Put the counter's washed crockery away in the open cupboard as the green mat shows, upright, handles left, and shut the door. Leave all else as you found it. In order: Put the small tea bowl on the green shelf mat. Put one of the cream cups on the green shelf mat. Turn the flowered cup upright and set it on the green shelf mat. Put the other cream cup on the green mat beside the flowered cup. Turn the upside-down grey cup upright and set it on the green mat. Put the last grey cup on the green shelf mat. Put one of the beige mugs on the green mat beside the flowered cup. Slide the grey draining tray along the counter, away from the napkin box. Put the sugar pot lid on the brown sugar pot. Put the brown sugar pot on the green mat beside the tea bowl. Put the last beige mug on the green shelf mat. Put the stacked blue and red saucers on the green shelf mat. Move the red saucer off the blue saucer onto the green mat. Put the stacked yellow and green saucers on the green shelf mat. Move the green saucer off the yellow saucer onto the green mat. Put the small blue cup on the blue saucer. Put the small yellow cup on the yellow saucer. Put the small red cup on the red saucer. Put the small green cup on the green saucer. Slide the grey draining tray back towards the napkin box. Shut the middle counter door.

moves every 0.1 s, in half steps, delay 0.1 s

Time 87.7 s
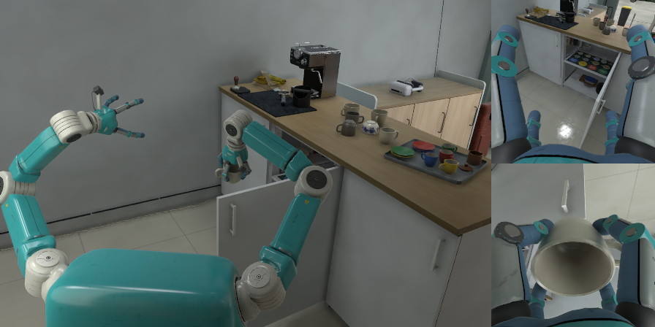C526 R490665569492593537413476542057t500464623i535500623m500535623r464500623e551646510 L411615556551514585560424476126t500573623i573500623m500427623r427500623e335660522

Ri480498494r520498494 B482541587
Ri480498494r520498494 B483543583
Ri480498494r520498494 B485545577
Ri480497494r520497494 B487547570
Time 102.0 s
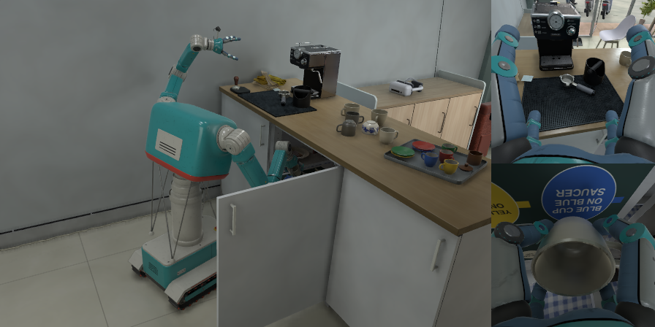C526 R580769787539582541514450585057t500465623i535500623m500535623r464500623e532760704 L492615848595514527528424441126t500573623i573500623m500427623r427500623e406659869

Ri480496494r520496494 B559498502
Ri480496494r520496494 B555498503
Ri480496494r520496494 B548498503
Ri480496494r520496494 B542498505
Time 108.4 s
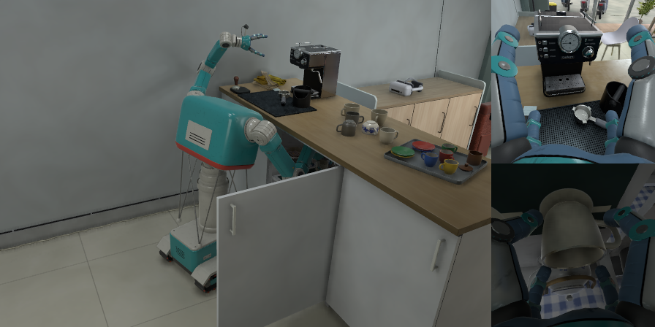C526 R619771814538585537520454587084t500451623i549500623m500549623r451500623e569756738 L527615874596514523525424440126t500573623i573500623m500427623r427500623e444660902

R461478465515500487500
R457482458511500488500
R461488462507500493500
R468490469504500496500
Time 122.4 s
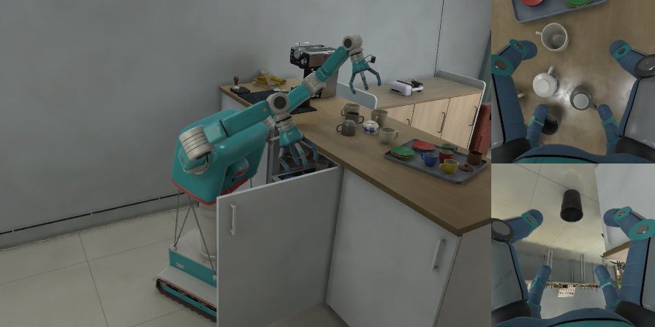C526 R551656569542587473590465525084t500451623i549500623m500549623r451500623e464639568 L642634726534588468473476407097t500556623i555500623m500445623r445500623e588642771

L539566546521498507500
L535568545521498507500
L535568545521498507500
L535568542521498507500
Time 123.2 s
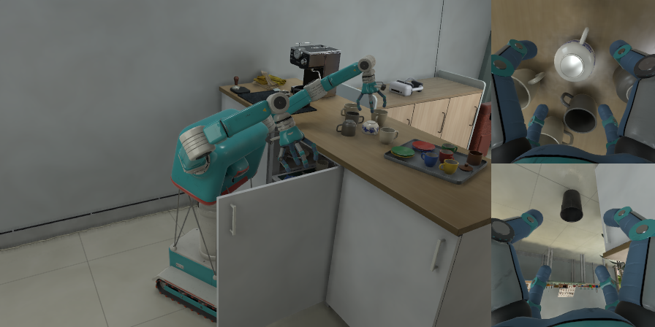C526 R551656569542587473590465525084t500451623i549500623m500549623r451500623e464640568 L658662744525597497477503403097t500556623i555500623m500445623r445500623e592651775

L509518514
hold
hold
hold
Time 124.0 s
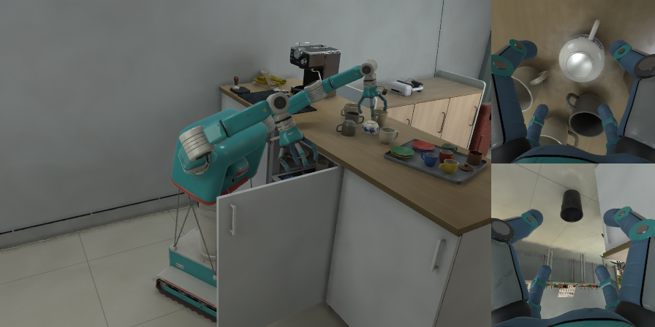C526 R551656569542587473590465525084t500451623i549500623m500549623r451500623e464640568 L659666746524597501477506403097t500556623i555500623m500445623r445500623e593653775

hold
hold
L499498501
hold
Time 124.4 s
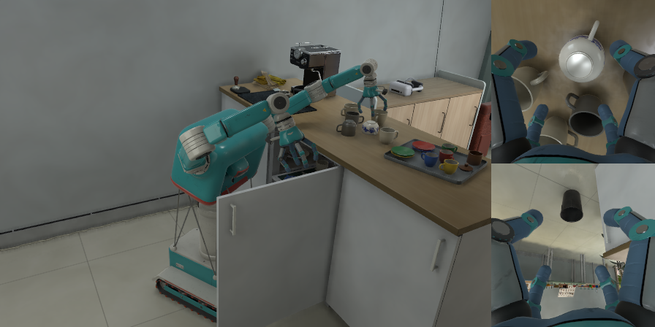C526 R551656569542587473590465525084t500451623i549500623m500549623r451500623e464640568 L659665746524597501477506403097t500556623i555500623m500445623r445500623e593653775

L499498501500504500500t500501500i502500500m500498500r498500500
L499498501503512500500
L500498503506518500500
L500498503506524500500
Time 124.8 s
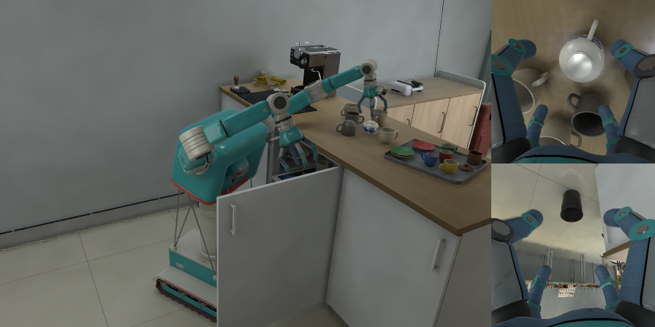C526 R551656569542587473590465525084t500451623i549500623m500549623r451500623e464640568 L660666746524597500471508404099t500556623i556500623m500444623r444500623e593653775

L500498503507530501500
L500500503507534501500
L500500503508534500500
L500500503508534500500
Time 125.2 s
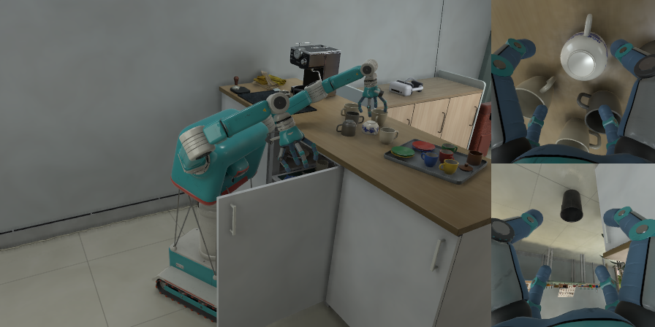C526 R551656569542587473590465525084t500451623i549500623m500549623r451500623e464640568 L660666746524597500451512414100t500557623i557500623m500443623r443500623e593653775

L500500503508532500500
L501502501507532501500
L501510501506528506500
L500520503504522510500
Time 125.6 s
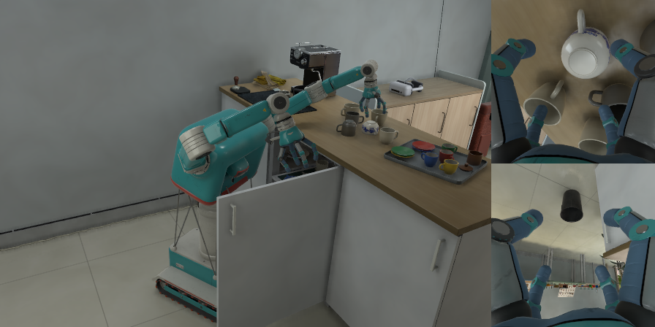C526 R551656569542587473590465525084t500451623i549500623m500549623r451500623e464640568 L660667747523597500432517429100t500557623i557500623m500443623r443500623e593653775

L499530501503514511500
L499538501500506514500
L500542500500502517500
L501542501500500517500
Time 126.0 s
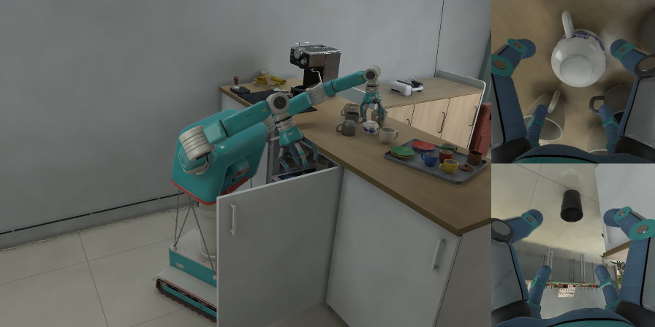C526 R551656569542587473590465525084t500451623i549500623m500549623r451500623e464640568 L660675747514599500424511436100t500557623i557500623m500443623r443500623e594655774

L499538501499500516500
L499534501499500513500
L499526501499500510500
L499520501500500508500
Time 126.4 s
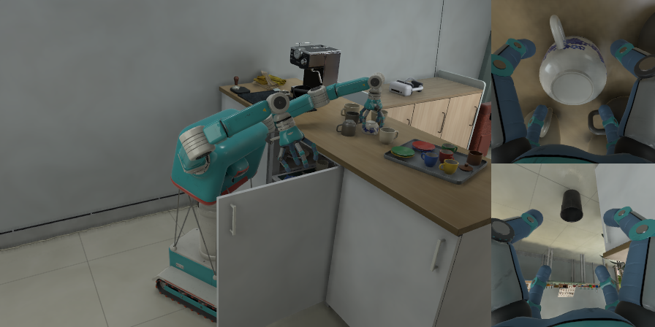C526 R551656569542587473590465525084t500451623i549500623m500549623r451500623e464640568 L660683747503600500423502436100t500557623i557500623m500443623r443500623e597659772

L499512501
L500504500
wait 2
Lt500494500i494500500m500506500r506500500
hold
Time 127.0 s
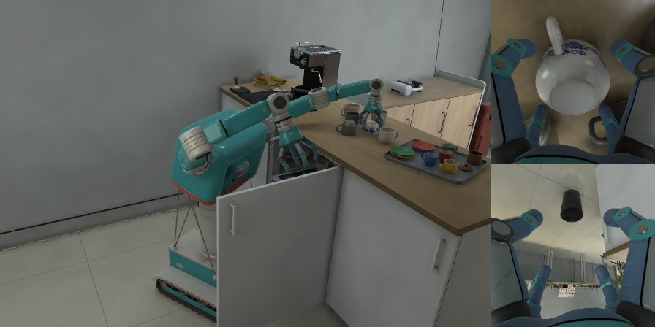C526 R551656569542587473590465525084t500451623i549500623m500549623r451500623e464640568 L660686747500600500423500436100t500556623i557500623m500443623r443500623e597660771

Li494500500m500506500r506500500
Li494500500m500506500r506500500
Li494500500m500506500r506500500
Lt500499500i494500500m500506500r506500500
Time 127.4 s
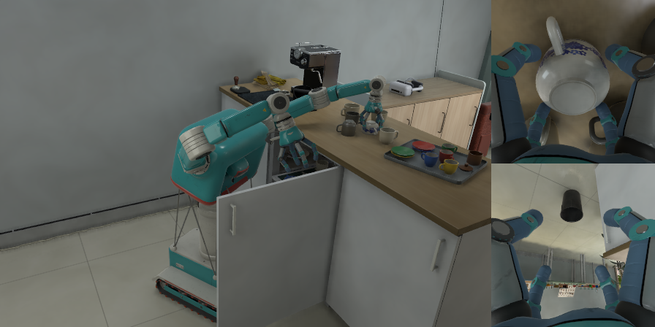C526 R551656569542587473590465525084t500451623i549500623m500549623r451500623e464640568 L660686747500600500423500436087t500551623i549500623m500451623r450500623e597660771

Lt500498500i494500500m500506500r506500500
Lt500496500i495500500m500505500r505500500
Lt500496500i495500500m500505500r505500500
Lt500496500i500500501m500505500r500500501
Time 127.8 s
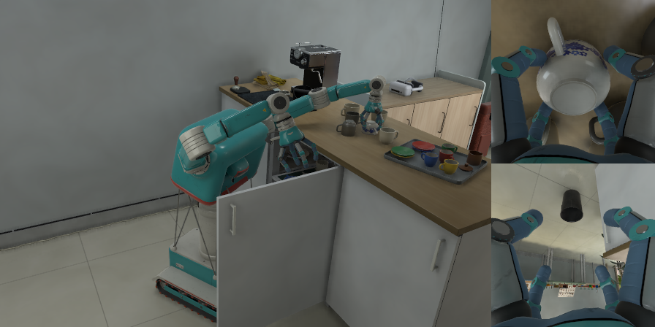C526 R551656569542587473590465525084t500451623i549500623m500549623r451500623e464640568 L660686747500600500423500436078t500548623i544500623m500457623r456500623e597660771

Lt500495500m500505500
Lt500495500m500500501
Lt500499500i499500500m500501500r501500500
Lt500495500i491500499m500509499r509500499
L499498501t500490498i483500497m500518496r517500497
Lt500485497i478500495m500523494r523500495
Lr521500495
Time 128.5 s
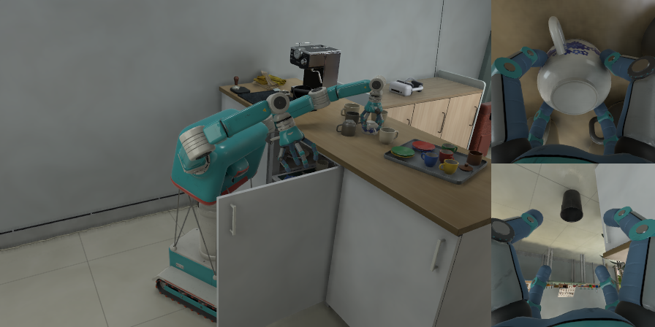C526 R551656569542587473590465525084t500451623i549500623m500549623r451500623e464640568 L660686747500600500423500436070t500544623i542500623m500460623r457500623e597660771

hold
hold
L499490501
L499480501
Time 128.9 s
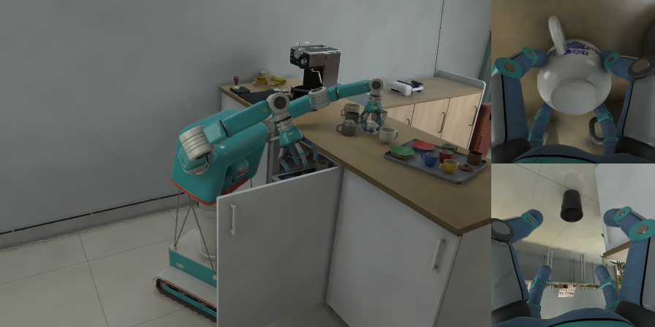C526 R551656569541587473590465525084t500451623i549500623m500549623r451500623e464640568 L660686747500600500423500436070t500543623i542500623m500460623r458500623e597660771

L497468500500500494500
L497458500500500486500e489480512
L496448501500500480500e485474519
L494442500500500477500
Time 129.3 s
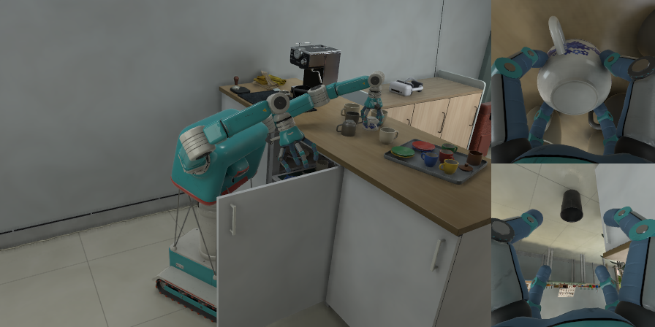C526 R551656569541587473590465525084t500451623i549500623m500549623r451500623e464640568 L660679747507600500424505436070t500543623i542500623m500460623r458500623e596657771

L489440500501500476500
L479440502500500475500
L468446502500500475500
L460454501501500476500
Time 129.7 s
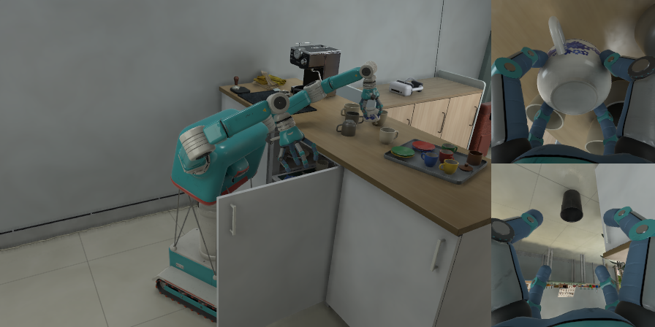C526 R551656569541587473590465525084t500451623i549500623m500549623r451500623e464640568 L658667747524597500426519436070t500543623i542500623m500460623r458500623e592653777

L460462501500500480500
L466470501500500486500
L480482500
hold
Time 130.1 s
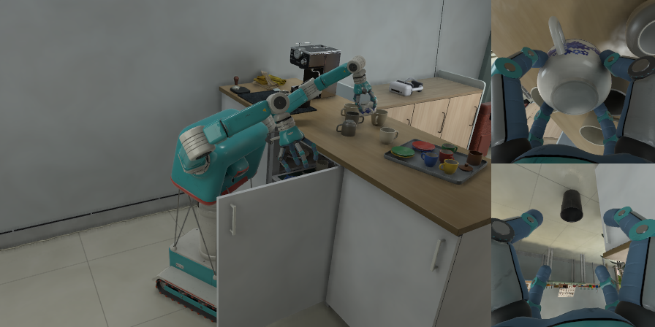C526 R551656569542587473590465525084t500451623i549500623m500549623r451500623e464640568 L651660747537593500429529436070t500543623i542500623m500460623r458500623e587653785

hold
hold
hold
B494500496
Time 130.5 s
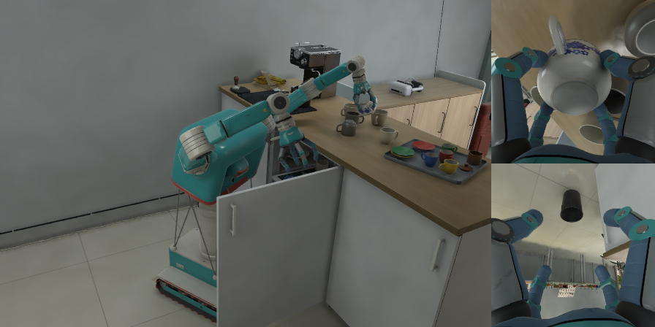C526 R551656569542587473590465525084t500451623i549500623m500549623r451500623e464640568 L651660747537593500429528436070t500543623i542500623m500460623r458500623e587653786

B484500489
B474500479
R492494503 L493494502 B464501469
B454501460
